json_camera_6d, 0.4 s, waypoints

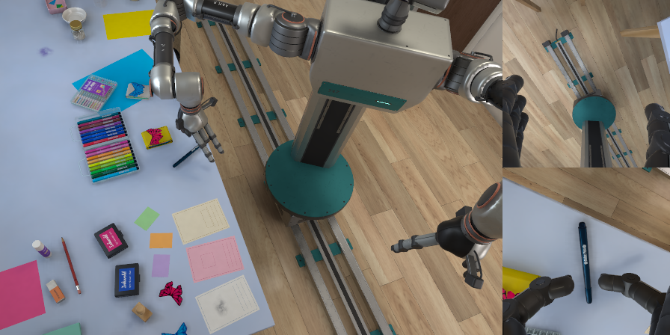R -184 -91 1259, -7 55 83, 75 58 -32, 23, tips 0 -21 129, 23 100 132, 0 19 130, -23 102 129. L 379 183 815, -11 51 86, -98 -22 0, 126, tips 0 76 145, 23 -74 147, 0 -74 147, -23 -74 147. Base. Camera 1115, 11 -51 -86
{"right": {"position": [-0.184, -0.091, 1.259], "rotation": [0.660, -0.601, 0.451, 0.748, 0.579, -0.323], "gripper": 0.023, "thumb": [0.000, -0.021, 0.129], "index": [0.023, 0.100, 0.132], "middle": [0.000, 0.019, 0.130], "ring": [-0.023, 0.102, 0.129]}, "left": {"position": [0.379, 0.183, 0.815], "rotation": [-0.192, 0.834, -0.518, -0.975, -0.222, 0.003], "gripper": 0.126, "thumb": [0.000, 0.076, 0.145], "index": [0.023, -0.074, 0.147], "middle": [0.000, -0.074, 0.147], "ring": [-0.023, -0.074, 0.147]}, "base": [0.000, 0.000, 0.000]}

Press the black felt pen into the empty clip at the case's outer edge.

{"right": {"position": [-0.181, -0.090, 1.260], "rotation": [0.655, -0.610, 0.446, 0.754, 0.573, -0.321], "gripper": 0.023, "thumb": [0.000, -0.021, 0.129], "index": [0.023, 0.104, 0.128], "middle": [0.000, 0.019, 0.130], "ring": [-0.023, 0.102, 0.129]}, "left": {"position": [0.379, 0.183, 0.816], "rotation": [-0.192, 0.834, -0.518, -0.975, -0.222, 0.003], "gripper": 0.126, "thumb": [0.000, 0.076, 0.145], "index": [0.023, -0.074, 0.147], "middle": [0.000, -0.074, 0.147], "ring": [-0.023, -0.074, 0.147]}, "base": [0.000, 0.000, 0.000]}
